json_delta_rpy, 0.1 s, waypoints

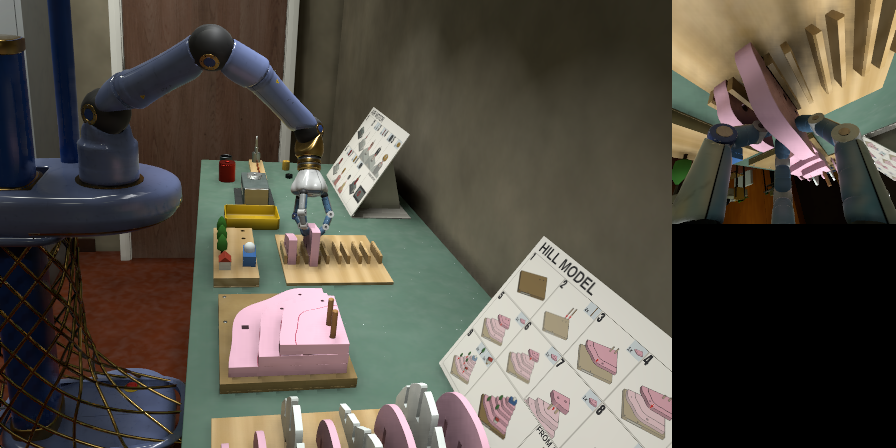R 542 -169 81, -1 -48 -88, 50 -77 41, 19, tips 0 -16 144, 19 11 146, -12 5 143. Base. Camera 294 -1454 617, 22 90 -36, 98 -20 9

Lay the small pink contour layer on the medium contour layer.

{"arm": {"position": {"x": -0.7, "y": -7.5, "z": 28.3}, "rotation": {"roll": -0.1, "pitch": -0.2, "yaw": -0.2}, "grip": 0.03, "thumb": {"thumb_x": 0.0, "thumb_y": 7.0, "thumb_z": -3.6}, "index": {"index_x": -15.8, "index_y": -11.5, "index_z": -8.1}, "middle": {"middle_x": 8.9, "middle_y": 3.9, "middle_z": -2.0}}, "base": {"forward": 0.2, "left": -0.3, "turn_left": 0.0}}
